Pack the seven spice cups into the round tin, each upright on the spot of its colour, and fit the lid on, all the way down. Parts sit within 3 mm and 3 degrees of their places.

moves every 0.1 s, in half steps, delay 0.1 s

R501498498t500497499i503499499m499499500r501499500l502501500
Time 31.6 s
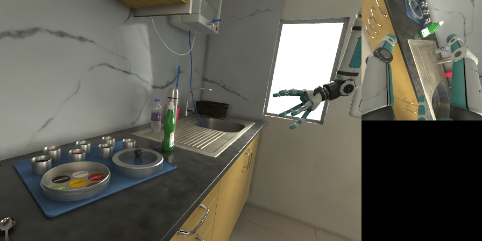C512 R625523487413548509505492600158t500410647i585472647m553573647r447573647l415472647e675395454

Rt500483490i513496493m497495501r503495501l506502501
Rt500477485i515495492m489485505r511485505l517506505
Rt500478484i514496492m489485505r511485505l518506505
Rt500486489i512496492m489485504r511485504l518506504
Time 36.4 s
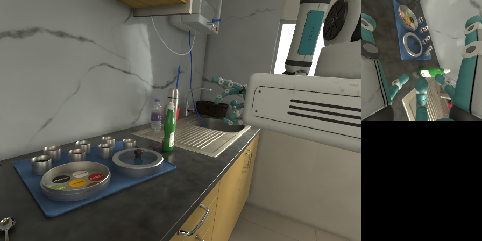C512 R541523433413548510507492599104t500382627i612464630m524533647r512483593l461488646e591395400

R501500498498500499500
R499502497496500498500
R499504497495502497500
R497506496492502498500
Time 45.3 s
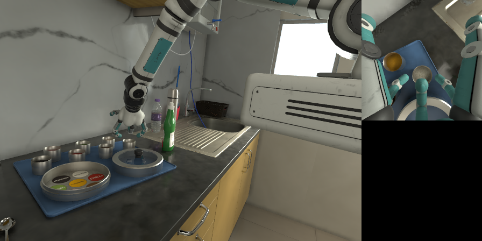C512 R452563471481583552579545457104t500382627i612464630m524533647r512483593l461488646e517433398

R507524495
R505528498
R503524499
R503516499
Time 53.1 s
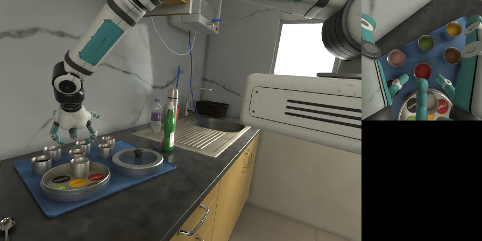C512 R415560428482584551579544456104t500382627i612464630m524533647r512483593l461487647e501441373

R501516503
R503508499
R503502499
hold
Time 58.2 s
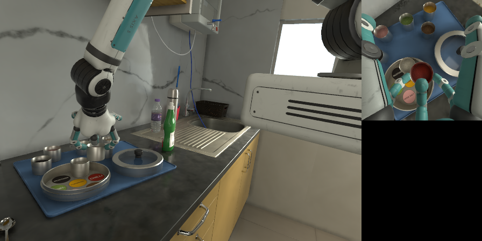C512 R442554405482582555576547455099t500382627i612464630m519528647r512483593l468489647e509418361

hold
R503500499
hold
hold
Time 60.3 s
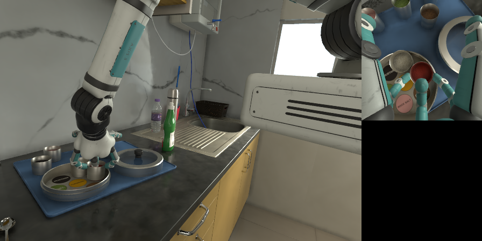C512 R442569404482582555576547455100t500382627i612464630m519528647r512483593l467489647e503428362

hold
Rm503504500l495498500
Rl497500500
Rm502501500
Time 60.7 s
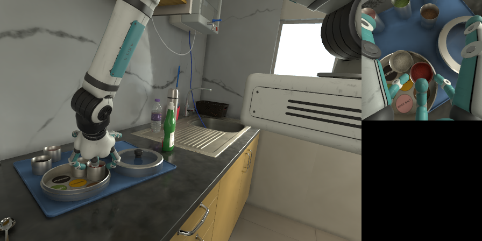C512 R442569404482582555576547455104t500382627i612464630m523533647r512483593l461487647e503428362

Rm501500500
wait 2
R504484497
R503466495
R495442493
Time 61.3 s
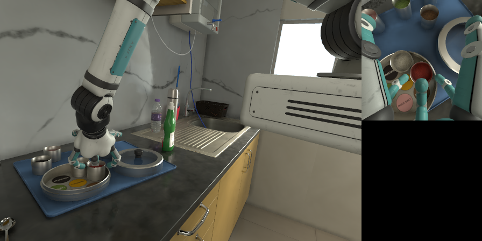C512 R442566404482582555576547455104t500382627i612464630m524533647r512483593l461487647e504426361

R480432494500498500500
R450446500500496500500
R418472509500492500500
R403490512498490499500
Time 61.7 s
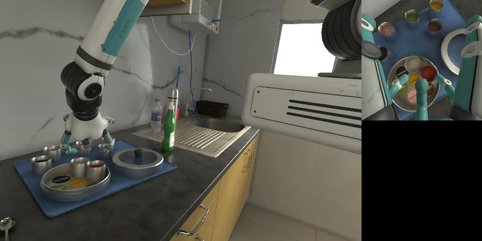C512 R432555403481582554578546457104t500382627i612464630m524533647r512483593l461487647e506423360

R399496514500490500500
R402496514500490500500
R405498513500490500500
R409500513501492503500
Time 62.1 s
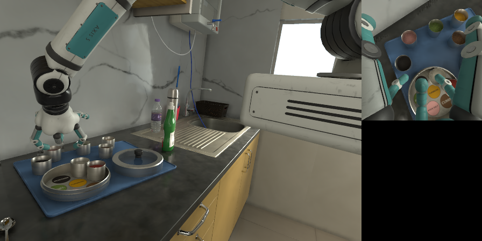C512 R410555406478583552581545463104t500382627i612464630m524533647r512483593l461487647e500436362

R418504513501494503500
R443516508
R470528505
R490526502
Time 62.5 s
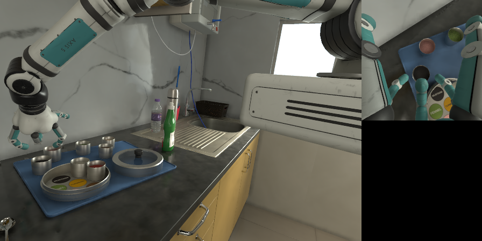C512 R396559408477582551582545465104t500382627i612464630m524533647r512483593l461487647e496451362

R499516502
R503508499
R503504499
hold
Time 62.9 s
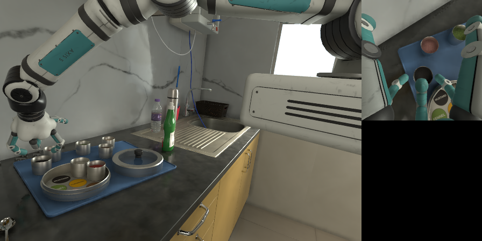C512 R396562408476582552582546465104t500382627i612464630m524533647r512483593l461487647e496454362

hold
hold
R508506498
R513514498
R510524498
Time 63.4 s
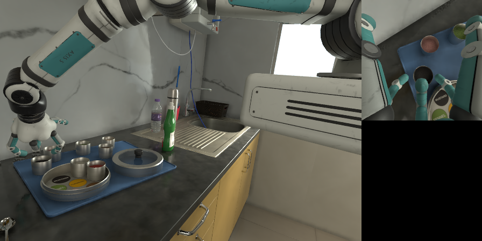C512 R397564408476582552581546465104t500382627i612464630m524533647r512483593l461487647e496455362

R507528499
R504526500
R503514499
hold
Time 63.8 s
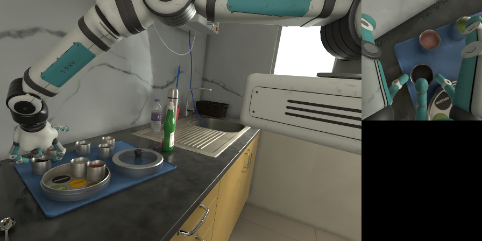C512 R397570408476582552582546465104t500382627i612464630m524533647r512483593l461487647e495459362

hold
R504496500
hold
Rm496494500l506502500
hold
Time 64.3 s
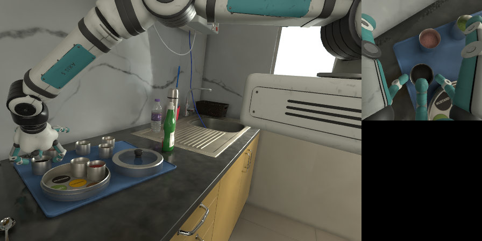C512 R397570408476582552582546465104t500382627i612464630m524533647r512483593l461487647e495459362

Rm496494500l506502500
Rl504501500
Rm496496499l506502500
Rm495494498l507503499
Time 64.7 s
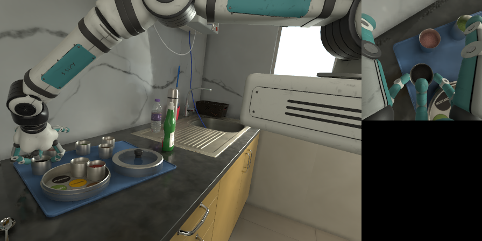C512 R397570408476582552582546465100t500382627i612464630m521528647r512483593l466489647e495459362

Rm493493497l508503499
Rm492492496l509505497
hold
Rl508507497
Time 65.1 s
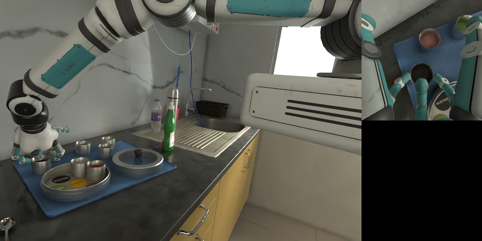C512 R397570408476582552581546465099t500382627i612464630m520527647r512483593l467488648e495459362

hold
hold
R503482499
R503464499
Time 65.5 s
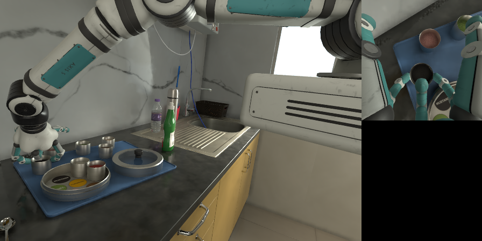C512 R397569408476582552582546465099t500382627i612464630m520527647r512483593l467489648e495458362

R504436500500504500500
R512420495502508501500
R537424481502512501500
R567446468502514501500
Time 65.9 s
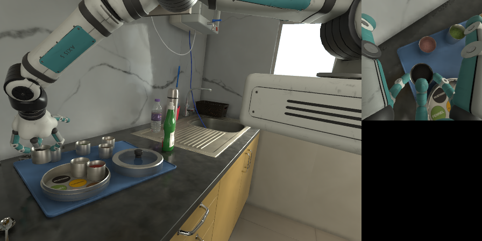C512 R398556407477582553580547462099t500382627i612464630m520527647r512483593l466490648e497445361

R582470462503514499500
R580490461503512499500
R564508469
R545516479
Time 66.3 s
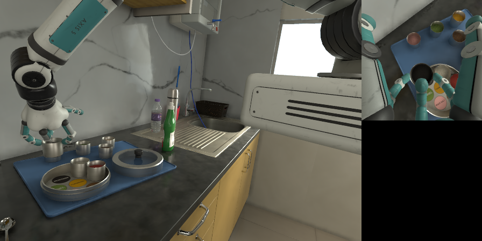C512 R414551399482581556576548456099t500382627i612464630m520527647r512483593l466490648e501431356

R525518491
R511514497500502500500
R504508500
R503504499
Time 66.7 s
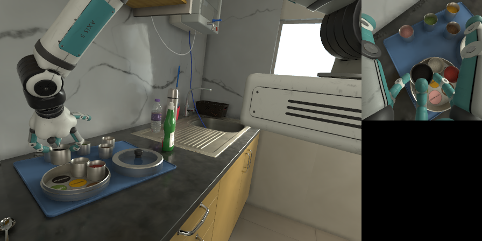C512 R418555397482581557576548455099t500382627i612464630m520527647r512483593l466490648e501432356

hold
hold
hold
R504510500
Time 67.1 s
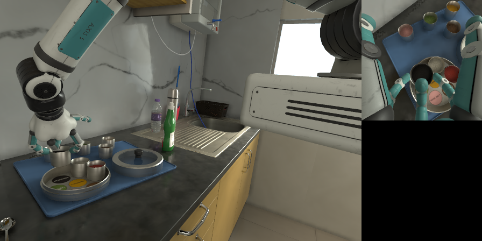C512 R418556397482581557576548455099t500382627i612464630m520527647r512483593l466490648e501432356

R502526501
R502538501
R504540500
R504534500
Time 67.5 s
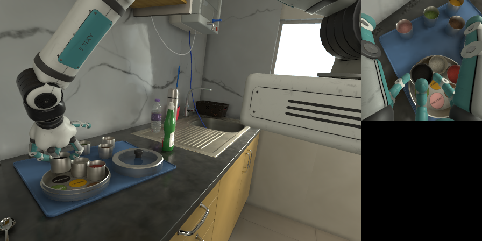C512 R418563397483581556576548455099t500382627i612464630m520527647r512483593l466490648e499438356

R503528499
R503520499
R503512499
R503504499
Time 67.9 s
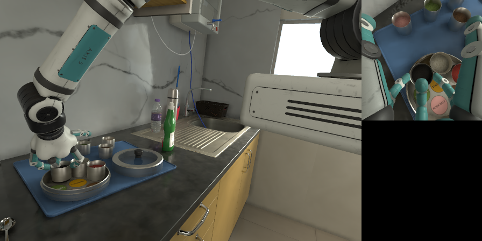C512 R418568397483581557576548455099t500382627i612464630m520527647r512483593l466490648e498441356

hold
hold
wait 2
R504500502
hold
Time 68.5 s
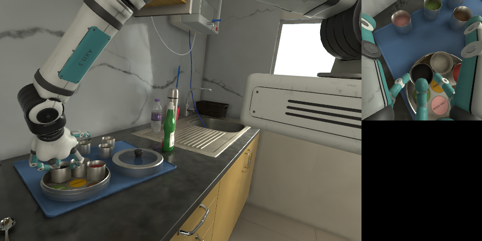C512 R418568397482581556576548455099t500382627i612464630m520527647r512483593l467490648e498442356

hold
hold
Rm504505500l493498500
Rm503504499l494498500
Rm503504499
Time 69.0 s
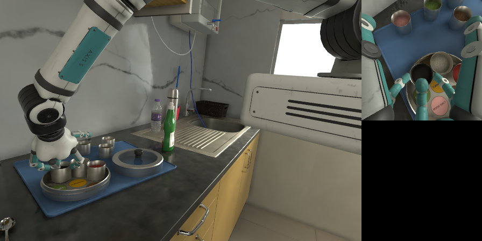C512 R418569397482581556576548455101t500382627i612464630m522528647r512483593l465489648e497442356

Rm503505500l497499500
Rm501503500l499500499
Rl500500499
hold
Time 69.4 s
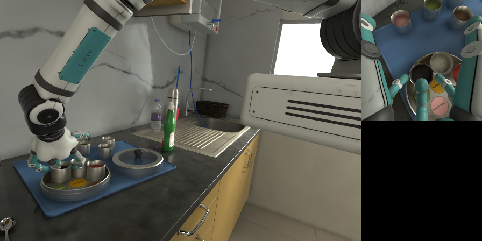C512 R418569397482581556576548455104t500382627i612464630m524533646r512483593l461488647e497442356

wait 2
R504480497
R505460496
R507436504
R511424522
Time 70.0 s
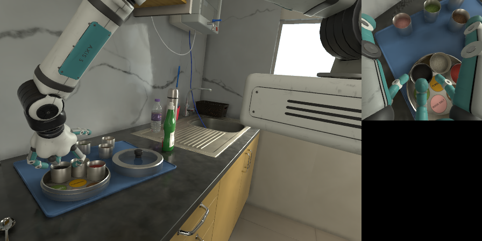C512 R419564397482581556576548455104t500382627i612464630m524533646r512483593l461488647e499436356

R514442559
R515472594498502499500
R518494611
R517496613498502499500
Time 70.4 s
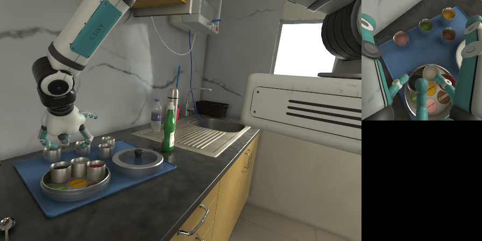C512 R421554412483581556575547454104t500382627i612464630m524533646r512483593l461488647e503431365

R518498611
R516496610499502502500
R516498610497502501500
R518496611498502499500
